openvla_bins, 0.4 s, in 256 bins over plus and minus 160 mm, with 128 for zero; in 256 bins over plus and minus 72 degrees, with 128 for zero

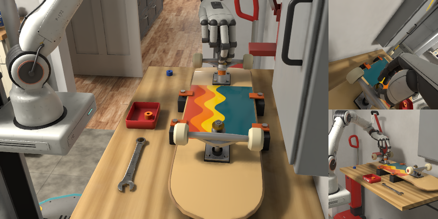R 193 -172 1149, 3 97 26, 14 25 -96, 20, tips 21 46 177, 33 87 178, 9 88 178, -14 57 94, -30 56 85. Base. Camera 573, -4 -87 -50

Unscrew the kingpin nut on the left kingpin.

128 128 128 128 130 129 39 128 128 128 128 128 128 128 128 128 128 128 128 128 128 128 128 128 128
